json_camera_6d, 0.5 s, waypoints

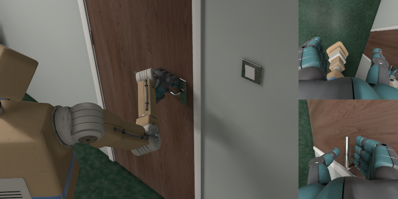R 78 -55 1990, 34 13 93, 47 -88 -5, 47, tips 0 -41 181, 43 32 184, 14 32 184, -14 32 184, -43 32 184. L -761 -63 1459, -2 60 80, 49 -69 53, 156, tips 0 97 180, 43 -93 183, 14 -93 183, -14 -93 183, -43 -93 183. Camera 2224, -8 -78 -62
{"right": {"position": [0.078, -0.055, 1.990], "rotation": [-0.814, -0.455, 0.361, 0.471, -0.881, -0.046], "gripper": 0.047, "thumb": [0.000, -0.041, 0.181], "index": [0.043, 0.032, 0.184], "middle": [0.014, 0.032, 0.184], "ring": [-0.014, 0.032, 0.184], "little": [-0.043, 0.032, 0.184]}, "left": {"position": [-0.761, -0.063, 1.459], "rotation": [-0.869, -0.406, 0.281, 0.494, -0.692, 0.526], "gripper": 0.156, "thumb": [0.000, 0.097, 0.180], "index": [0.043, -0.093, 0.183], "middle": [0.014, -0.093, 0.183], "ring": [-0.014, -0.093, 0.183], "little": [-0.043, -0.093, 0.183]}}

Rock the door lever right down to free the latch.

{"right": {"position": [0.081, -0.054, 1.996], "rotation": [-0.815, -0.454, 0.359, 0.469, -0.882, -0.048], "gripper": 0.010, "thumb": [0.000, -0.018, 0.181], "index": [0.043, 0.017, 0.184], "middle": [0.014, 0.017, 0.184], "ring": [-0.014, 0.017, 0.184], "little": [-0.043, 0.017, 0.184]}, "left": {"position": [-0.762, -0.063, 1.459], "rotation": [-0.869, -0.407, 0.281, 0.494, -0.693, 0.526], "gripper": 0.156, "thumb": [0.000, 0.097, 0.180], "index": [0.043, -0.093, 0.183], "middle": [0.014, -0.093, 0.183], "ring": [-0.014, -0.093, 0.183], "little": [-0.043, -0.093, 0.183]}}
